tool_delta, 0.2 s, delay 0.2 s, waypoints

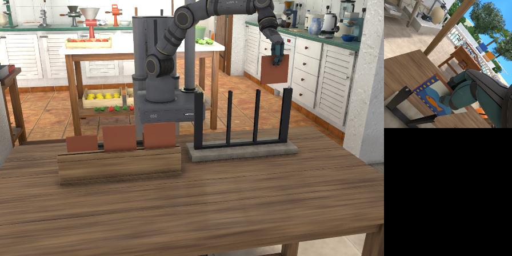R 291 225 1234, -1 100 -5, 20 -5 -98, 3, tips 13 30 104, 20 46 105, 5 46 105. Base. Camera 1339, 0 36 93, 100 -1 0

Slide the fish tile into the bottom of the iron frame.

R499498522501497500497t501511496i499494497m501495498 B500500500
